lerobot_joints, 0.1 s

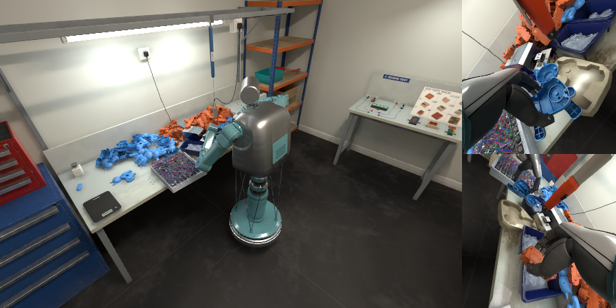R joints 66 74 -69 126 76 -49 -3, 424 -231 167, 5 -1 -100, 58 81 2, 31, tips 14 21 125, 20 66 125, 4 67 126. L joints 35 25 -44 128 17 -98 39, 431 101 128, -2 2 -100, -97 26 3, 57, tips 15 -11 124, 21 -82 125, 4 -82 125. Torso joints 285. Base. Camera -698 1077 1110, 55 -60 -59, -74 -67 -1
{"right_j1.pos": 65.6, "right_j2.pos": 73.5, "right_j3.pos": -69.1, "right_j4.pos": 126.5, "right_j5.pos": 75.8, "right_j6.pos": -48.6, "right_j7.pos": -3.2, "right_grip.pos": 32, "right_thumb_x.pos": 14.3, "right_thumb_y.pos": 20.7, "right_thumb_z.pos": 124.5, "right_index_x.pos": 20.5, "right_index_y.pos": 66.3, "right_index_z.pos": 125.4, "right_middle_x.pos": 3.9, "right_middle_y.pos": 66.9, "right_middle_z.pos": 125.6, "left_j1.pos": 34.7, "left_j2.pos": 24.9, "left_j3.pos": -43.8, "left_j4.pos": 128.1, "left_j5.pos": 17.0, "left_j6.pos": -98.2, "left_j7.pos": 39.3, "left_grip.pos": 59, "left_thumb_x.pos": 15.2, "left_thumb_y.pos": -10.7, "left_thumb_z.pos": 124.4, "left_index_x.pos": 21.0, "left_index_y.pos": -82.4, "left_index_z.pos": 125.4, "left_middle_x.pos": 4.1, "left_middle_y.pos": -82.1, "left_middle_z.pos": 125.4, "t1.pos": 285.5, "forward.pos": 0.0, "left.pos": 0.0, "turn_left.pos": 0.0}

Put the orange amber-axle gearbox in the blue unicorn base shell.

{"right_j1.pos": 65.6, "right_j2.pos": 73.5, "right_j3.pos": -69.1, "right_j4.pos": 126.4, "right_j5.pos": 75.9, "right_j6.pos": -48.5, "right_j7.pos": -3.3, "right_grip.pos": 17, "right_thumb_x.pos": 16.0, "right_thumb_y.pos": 38.3, "right_thumb_z.pos": 120.5, "right_index_x.pos": 20.2, "right_index_y.pos": 56.5, "right_index_z.pos": 122.6, "right_middle_x.pos": 4.2, "right_middle_y.pos": 60.6, "right_middle_z.pos": 123.5, "left_j1.pos": 35.0, "left_j2.pos": 16.0, "left_j3.pos": -49.5, "left_j4.pos": 122.9, "left_j5.pos": 4.6, "left_j6.pos": -102.4, "left_j7.pos": 47.7, "left_grip.pos": 43, "left_thumb_x.pos": 16.1, "left_thumb_y.pos": -27.8, "left_thumb_z.pos": 122.4, "left_index_x.pos": 21.0, "left_index_y.pos": -72.1, "left_index_z.pos": 124.7, "left_middle_x.pos": 4.1, "left_middle_y.pos": -74.8, "left_middle_z.pos": 124.3, "t1.pos": 285.5, "forward.pos": 0.0, "left.pos": 0.1, "turn_left.pos": 0.0}
